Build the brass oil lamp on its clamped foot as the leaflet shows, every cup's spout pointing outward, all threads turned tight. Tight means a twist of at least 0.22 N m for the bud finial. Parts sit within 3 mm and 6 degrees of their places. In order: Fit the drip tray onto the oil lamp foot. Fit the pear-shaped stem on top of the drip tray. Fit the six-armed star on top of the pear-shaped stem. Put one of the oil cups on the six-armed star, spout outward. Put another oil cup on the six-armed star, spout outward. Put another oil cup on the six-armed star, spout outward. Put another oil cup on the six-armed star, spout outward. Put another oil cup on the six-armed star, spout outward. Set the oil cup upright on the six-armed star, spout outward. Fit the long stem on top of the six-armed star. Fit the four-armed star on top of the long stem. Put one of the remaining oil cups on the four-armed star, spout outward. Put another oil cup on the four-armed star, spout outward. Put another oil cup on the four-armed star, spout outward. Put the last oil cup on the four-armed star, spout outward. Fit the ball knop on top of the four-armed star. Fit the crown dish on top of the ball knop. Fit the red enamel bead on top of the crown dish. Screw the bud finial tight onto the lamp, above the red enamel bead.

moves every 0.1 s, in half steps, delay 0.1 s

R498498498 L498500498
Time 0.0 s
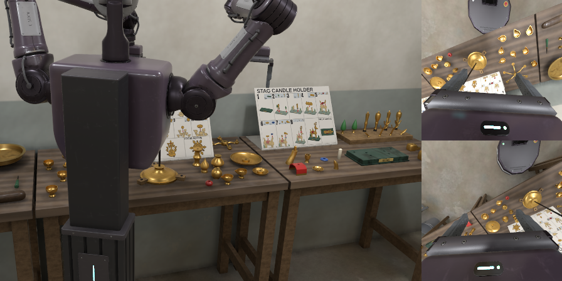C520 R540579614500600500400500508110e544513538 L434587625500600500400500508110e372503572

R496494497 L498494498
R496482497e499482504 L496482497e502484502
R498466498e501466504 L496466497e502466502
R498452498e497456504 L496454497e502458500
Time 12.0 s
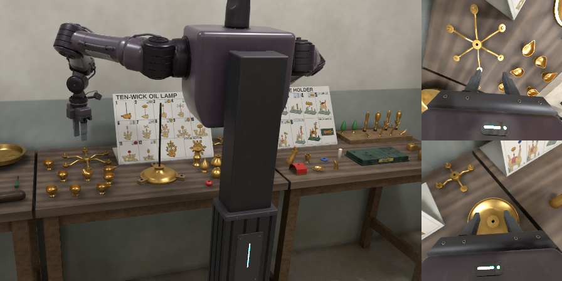C520 R552672701512574566598500482054e601565669 L383652656500600499570499428047e401548591

hold
hold
R503500500 L504496501
R504500501 L506496499
hold
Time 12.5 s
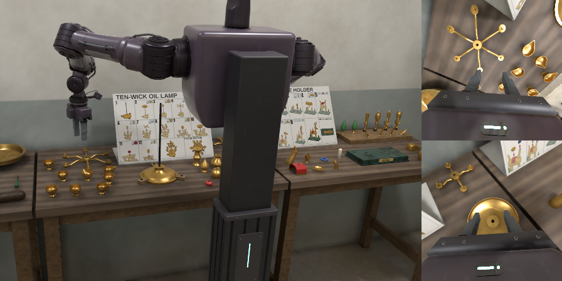C520 R552672701512574566598500482054e601565669 L384651656500600500570500428047e401548591

hold
hold
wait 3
R501512496502498501500e498508499
R501524496e499520494
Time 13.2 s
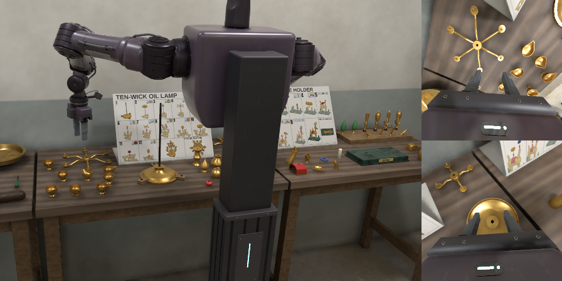C520 R552672701512574566598500482054e601565669 L384651656500600500570500428047e401547591

R502530497
R501532498
R500526497
R500518497e498514499
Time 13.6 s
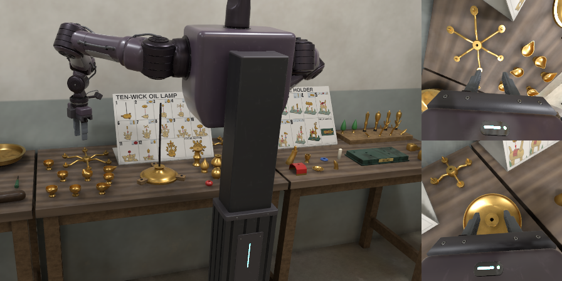C520 R552679701511574566599500483054e600569668 L384651656500600500570500428047e401547591

R501508498
hold
hold
R503500500500500500467
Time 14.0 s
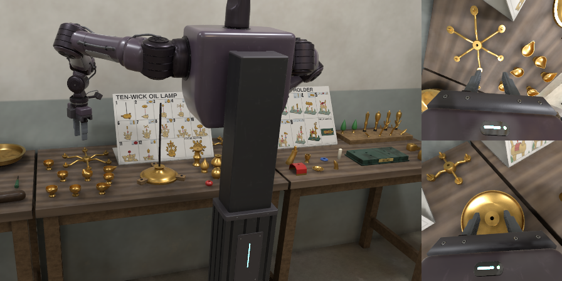C520 R552681701511574566599500483054e600571668 L384651656500600500570500428047e401547591

hold
hold
hold
hold
hold
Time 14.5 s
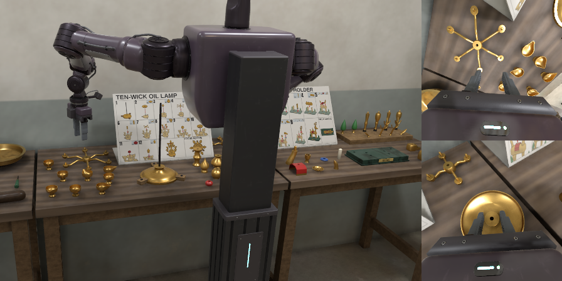C520 R552681701511574566599500483033e600571668 L384651656500600500570500428047e401548591

hold
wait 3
R498480496500498500500
R490460490499494502500
R472440481499482502500e523468499
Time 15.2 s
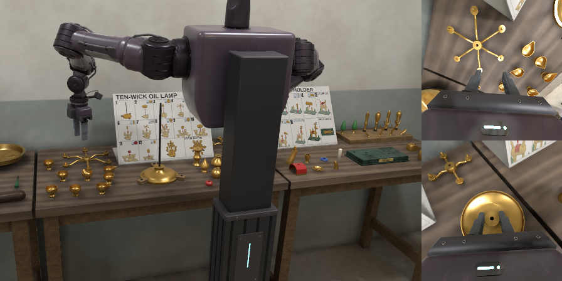C520 R552679700510574566599500485033e600570668 L384651656500600500570500428047e401548591

R452426467498468499500e526462498
R433420456498458499500e527464497
R420420447497450500500e531470490
R415422441497444500500e532478486
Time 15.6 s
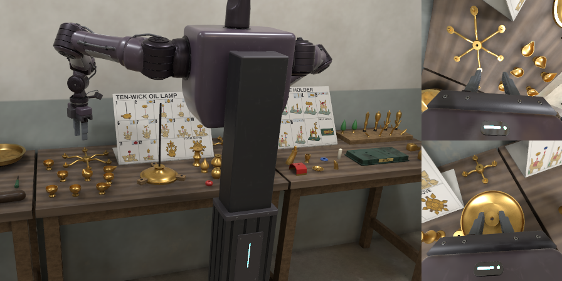C520 R539663692493576565599500511033e606562667 L384651656500600500570500428047e401547591

R416424439497440500500e520472489
R415424436497438500500e509466497
R415426433498436499500e506476499
R419426431500436500500
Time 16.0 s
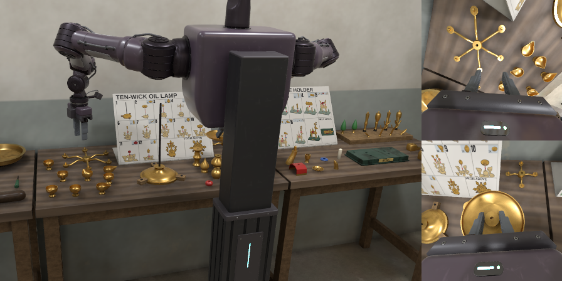C520 R520647679466577553584500554033e612556665 L384651656500600500570500428047e401547591

R423426429500436500500
R424426427500436503500
R428428425500436503500
R432426423500436503500
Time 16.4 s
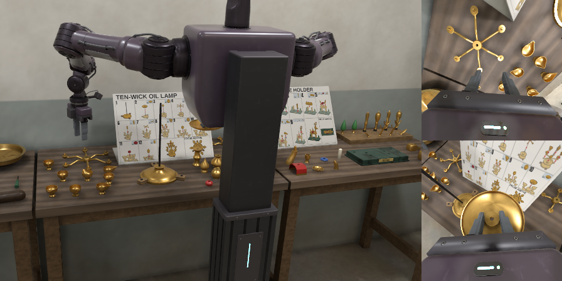C520 R503631663444577530548500588033e610550666 L384651656500600500570500428047e401547591

R434424420500436503500e462454513
R438422418500434503500e458452512
R442422416500436503500e456456511
R449430423499444504500e453466508
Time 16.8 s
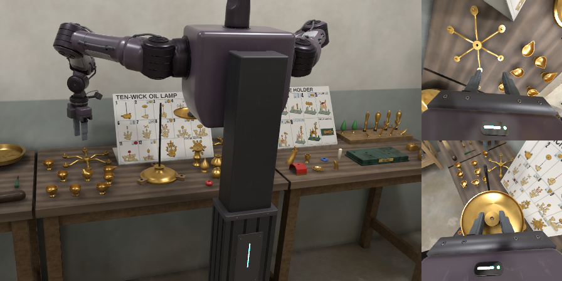C520 R488615646435576500499500600033e603540669 L384651656500600500570500428047e401547591

R460440435499452504500e459472506
R472454453498466503500e468480504
R482470470498478503500e474488502
R493484485e492496501
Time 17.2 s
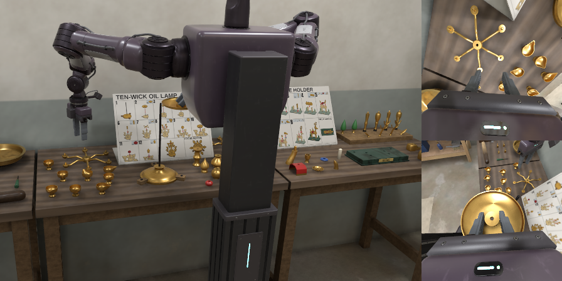C520 R480604633437575478468500595033e594533670 L384651656500600500570500428047e401547591

hold
R504496498500500500500
hold
hold
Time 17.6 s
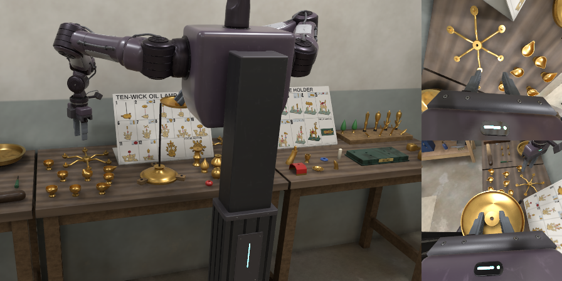C520 R479603632438575477465500594033e592533670 L384651656500600500570500428047e401547591

R503498500
hold
hold
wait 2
R494498505
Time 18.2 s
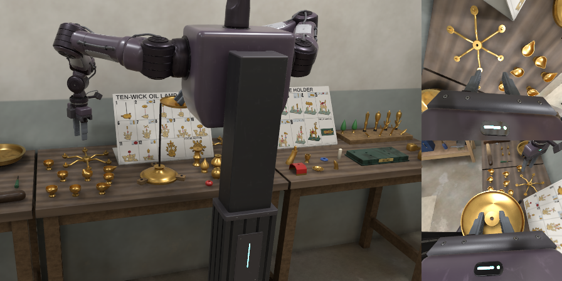C520 R479603632438575477465500594033e592533670 L384651656500600500570500428047e401547591

R483498515
R469498527
R458498536499500502500
R451498542
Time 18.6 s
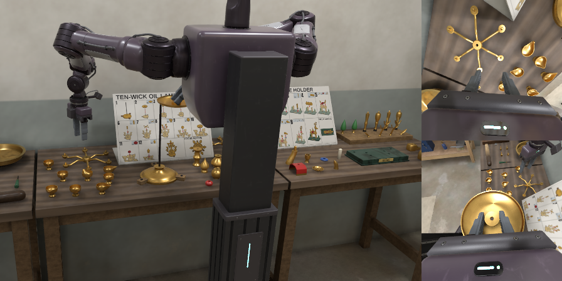C520 R475603635438575476465500594033e589533671 L384651656500600500570500428047e401547591

R451500542500500503500
R459500535
R472500527
R484500516
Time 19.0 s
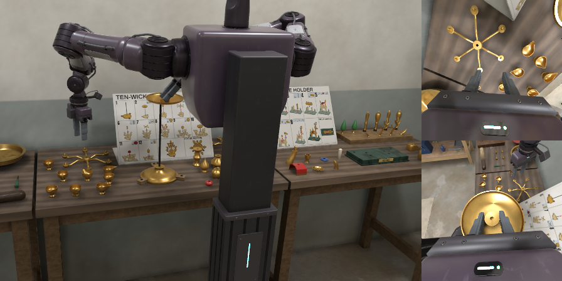C520 R464604645437574476465500594033e580534672 L384651656500600500570500428047e401547591

R493502507
R498502503
R503504500
R504506498
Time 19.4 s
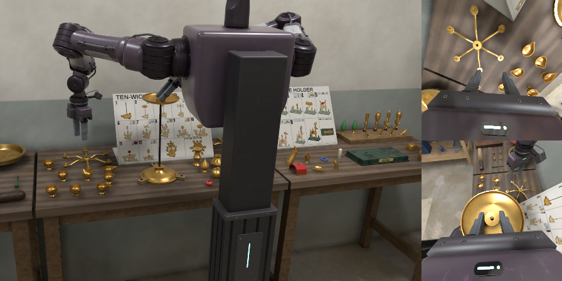C520 R460605647437574476465500594033e578535673 L384651656500600500570500428047e401547591

R504506498
R503506500
R503506500
R504504498
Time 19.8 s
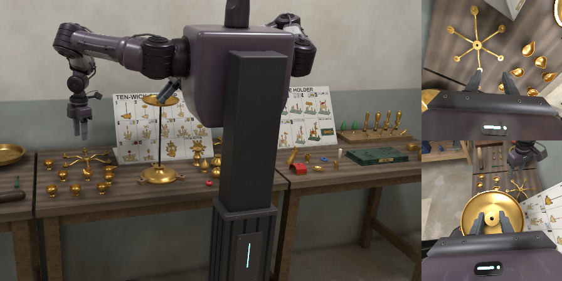C520 R460607647437574476465500594033e577536673 L384651656500600500570500428047e401547591

hold
hold
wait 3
R506494499
hold
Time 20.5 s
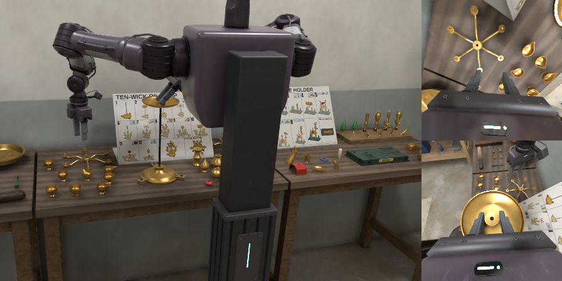C520 R461608647437574476465500594033e577537673 L384651656500600500570500428047e401547591

hold
hold
R503510500
R504524498
R504542498e486520502
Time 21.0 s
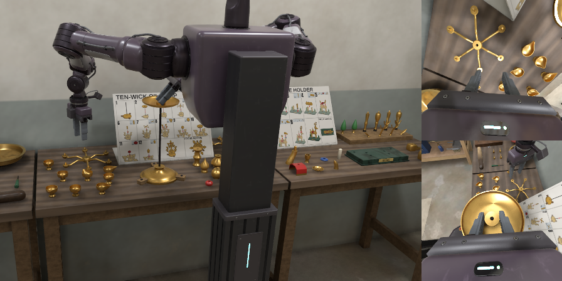C520 R461609647437574476465500594033e577537673 L384651656500600500570500428047e401547591

R503556500e483522503
R504564498e485534504
R506568499
R506570499
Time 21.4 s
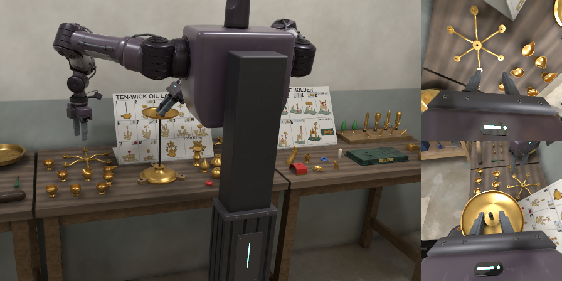C520 R461621647437574476465500594033e575543674 L384651656500600500570500428047e401547591

R504572498
R504572498
R503570500
R503570500
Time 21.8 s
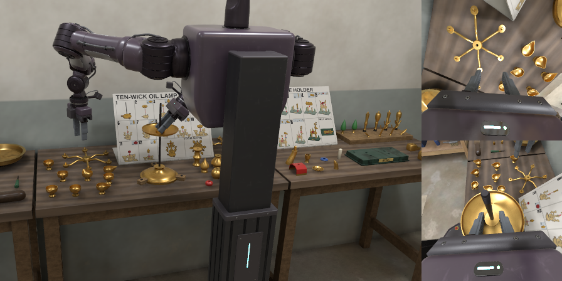C520 R461637647437574476465500594033e572552674 L384651656500600500570500428047e401547591

R506572499
R506570499
R504568501
R503564500
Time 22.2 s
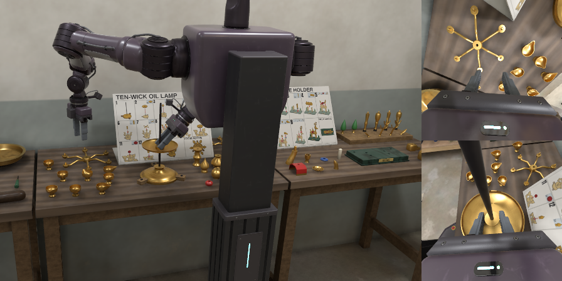C520 R461654647437574476465500594033e569563673 L384651656500600500570500428047e401547591

R503558500e478534490
R503542500e481524492
R504526498
R506516499
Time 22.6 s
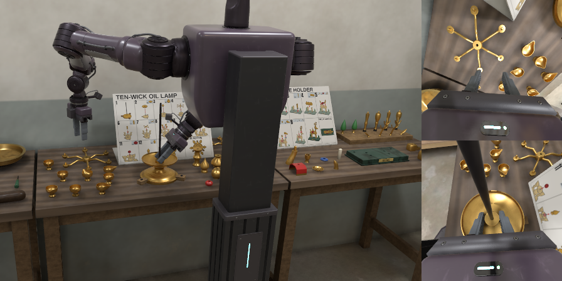C520 R461667647437574476465500594033e565570671 L384651656500600500570500428047e401547591

R503510500
hold
hold
R503500500500500500510
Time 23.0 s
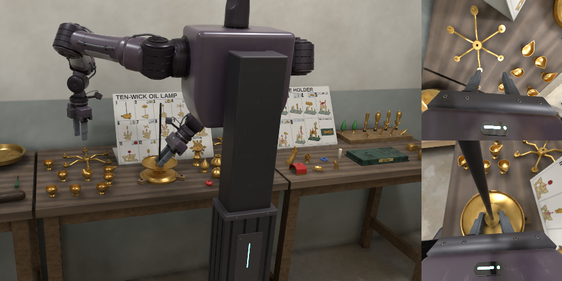C520 R461670647437574476465500594033e565572671 L384651656500600500570500428047e401547591

hold
hold
hold
hold
hold
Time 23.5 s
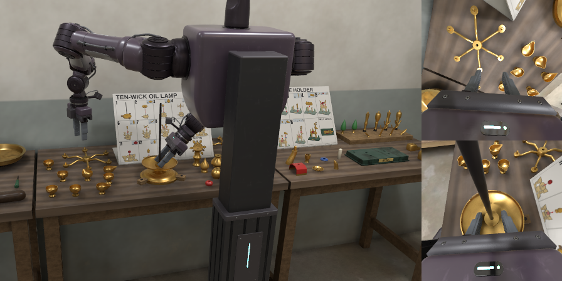C520 R461670648437574476465500594043e564572671 L384651656500600500570500428047e401547591

R505496496
R514484500
R526472508
R544464521
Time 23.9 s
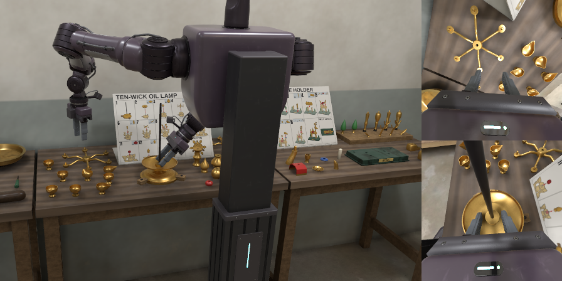C520 R463668648437574476465500594043e566571671 L384651656500600500570500428047e401547591

R563464532
R586468545
R602474556500500500534
R610480562e596474491
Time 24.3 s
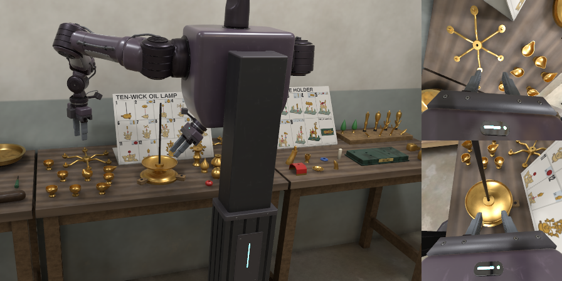C520 R478661656437574477465500594043e579564673 L384651656500600500570500428047e401547591

R612484563e595482483
R612492566e590492475
R611500565e578498472
R600510560e556498476
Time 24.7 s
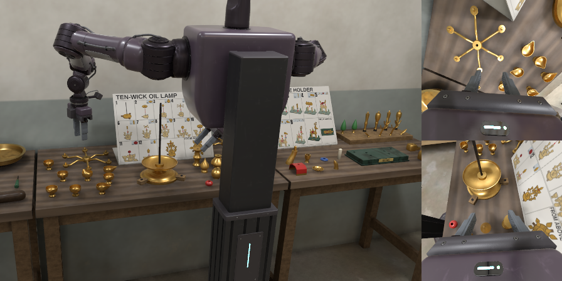C520 R503659671437574477465500594077e602559669 L384651656500600500570500428047e401548591

R587520551e538508480
R558526533e517518490
R532526517
R511516505501502498500
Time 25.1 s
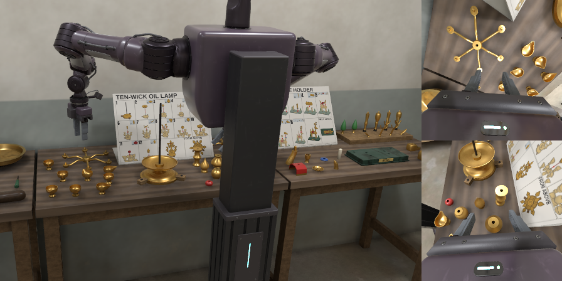C520 R518663681437574476465500594077e612560665 L384651656500600500570500428047e401547591

hold
R501498498500500500500
hold
hold
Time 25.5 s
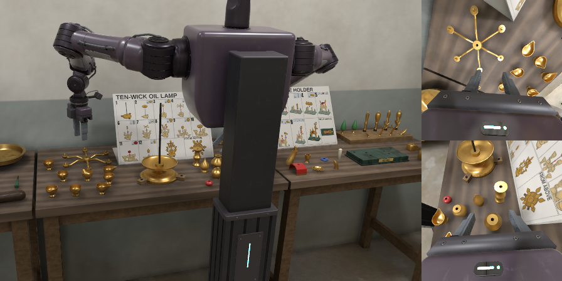C520 R519665681437574477466500594077e612561665 L384651656500600500570500428047e401547591

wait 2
R500500497
R498500499
hold
R501498498
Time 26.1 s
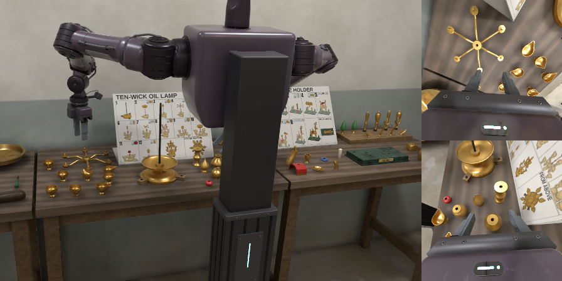C520 R519665681437574477466500594077e611561665 L384651656500600500570500428047e401547591

hold
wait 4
R501512498
R500528497
R501544496
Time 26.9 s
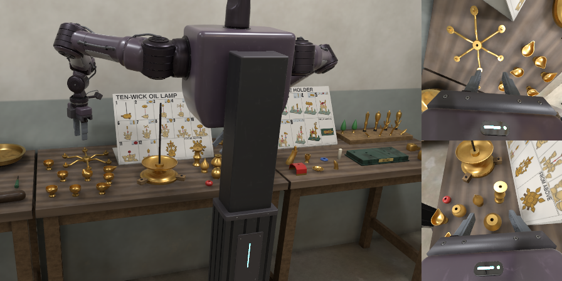C520 R519666681437574477466500594077e611562665 L384651656500600500570500428047e401547591

R500552497
R501550496
R501540498
R503528500
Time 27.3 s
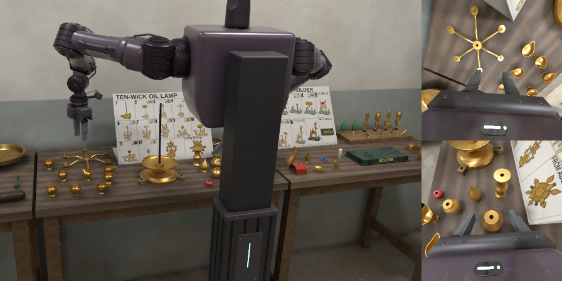C520 R518677681437574477465500594077e606568666 L384651656500600500570500428047e401547591

R501518498
R501508498
hold
hold
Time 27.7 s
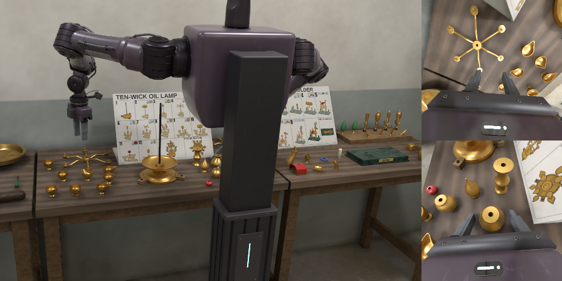C520 R518681681437574477465500594077e604571666 L384651656500600500570500428047e401547591

R502500497501500498467
hold
hold
R503498500
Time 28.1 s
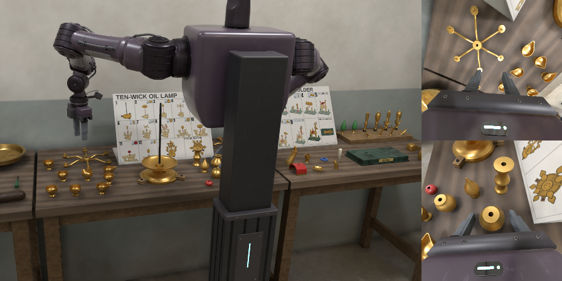C520 R519681681437575477466500594077e604571666 L384651656500600500570500428047e401547591

hold
hold
hold
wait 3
R500482497
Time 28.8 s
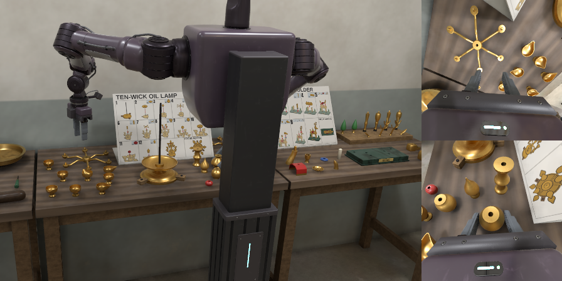C520 R519681681437575477465500594057e604571666 L384651656500600500570500428047e401547591

R495460494
R480430486
R468408473
R456398462
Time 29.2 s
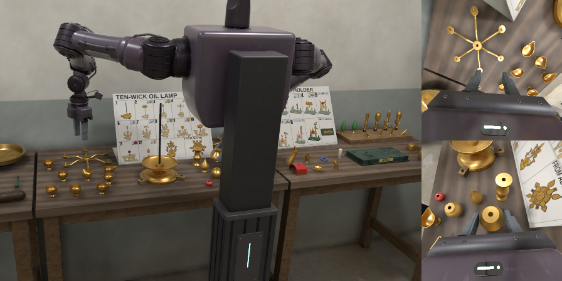C520 R516671679438575477466500594057e607567666 L384651656500600500570500428047e401547591

R448400456
R443402453
R441404452 L501498498
R443404453e482466512
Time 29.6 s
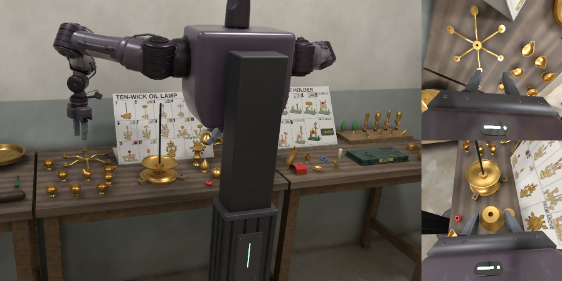C520 R504650669438575477466500594057e610558666 L384651656500600500570500428047e401547591

R441402452e475464514
R441404452e471468514
R444406451e468468514
R444404451e461464514
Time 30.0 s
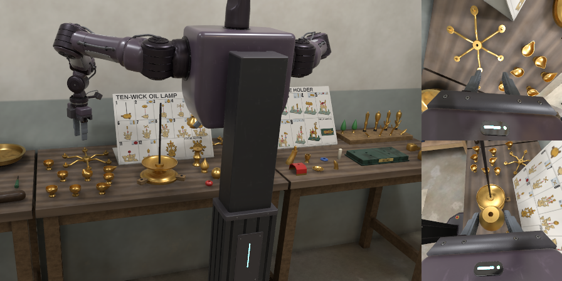C520 R490630659438575477466500594057e605551668 L384651656500600500570500428047e401548591

R443406453e454462514
R446412455e450464512
R451418459e453466508
R464434468e461470504
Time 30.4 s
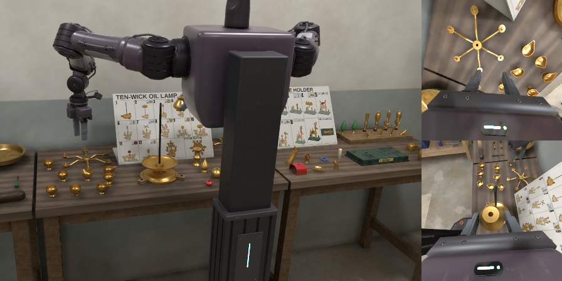C520 R478610649438575477466500594057e596543671 L384651656500600500570500428047e401547591

R479458478
R492478490
R502490497
hold
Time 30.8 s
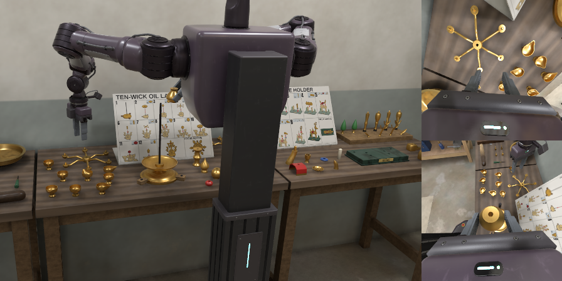C520 R473603645438575477466500594057e590538672 L384651656500600500570500428047e401547591

hold
hold
hold
hold
R504496498
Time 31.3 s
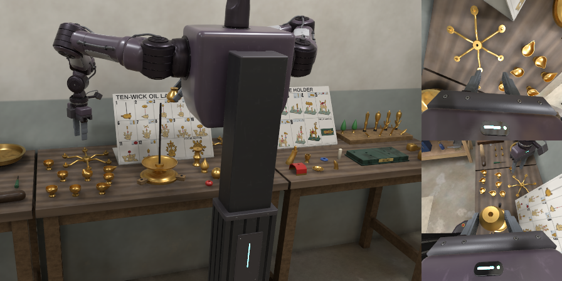C520 R473603645438575477466500594057e590538672 L384651656500600500570500428047e401547591

hold
hold
R504496498
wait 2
R489496502500500503500
R471498504
R457500506
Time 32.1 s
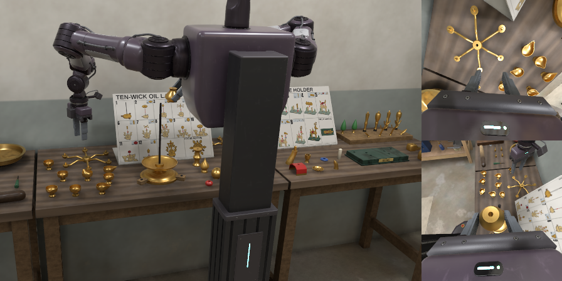C520 R471603645437574477465500594057e589538672 L384651656500600500570500428047e401547591

R451500507
R463500504
R482502502
R497502500
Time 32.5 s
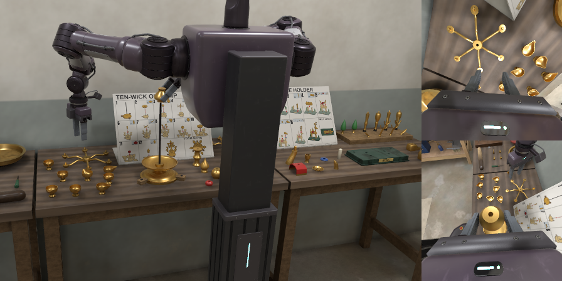C520 R461604647437574477465500594057e579539673 L383651656500600500570500428047e401547591

R506502499
R506504499
R504506498
R502508497
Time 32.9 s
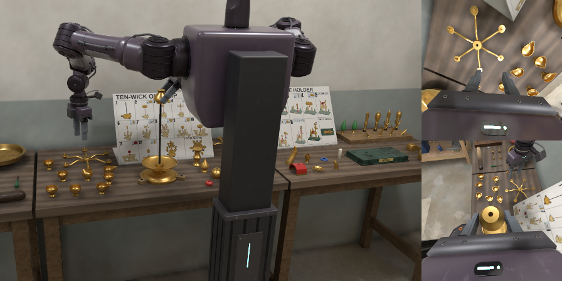C520 R461606647437574477466500594057e578540673 L384651656500600500570500428047e401547591

R504506498
R503502500
hold
hold
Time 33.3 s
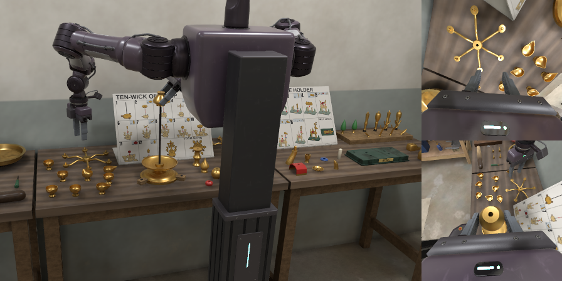C520 R460608647437574477466500594057e578541674 L384651656500600500570500428047e401547591

hold
hold
R504506498
R504520498
R506536499
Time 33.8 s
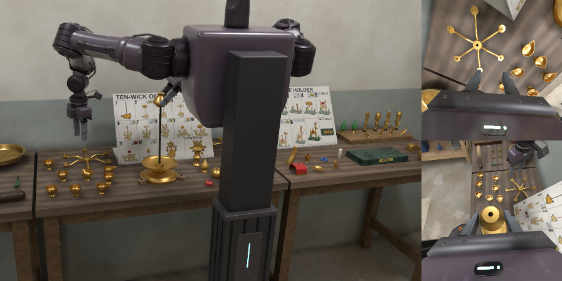C520 R461610647437574477465500594057e578541674 L384651656500600500570500428047e401547591

R506550499
R504560498499500502500
R504564498
R504566498e486530502
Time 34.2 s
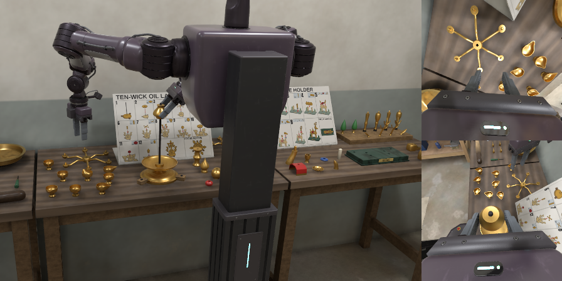C520 R461622647437574477466500594057e577548674 L384651656500600500570500428047e401547591

R504566498
R504566498
R504566498
R506566499
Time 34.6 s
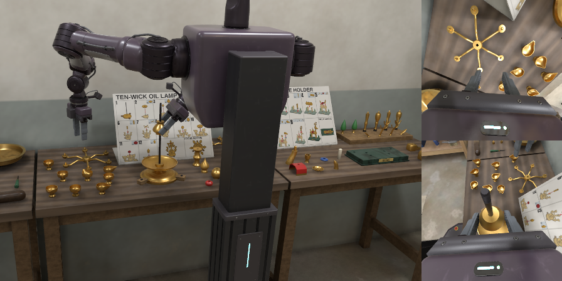C520 R461638647437574477466500594057e574555674 L384651656500600500570500428047e401547591

R506564499
R503564500
R503564500
R504560498
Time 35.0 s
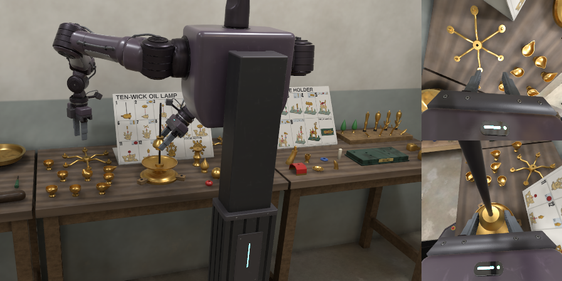C520 R461654647437574477465500594057e571564673 L384651656500600500570500428047e401547591

R504554498
R504538498
R506524499
R504514498
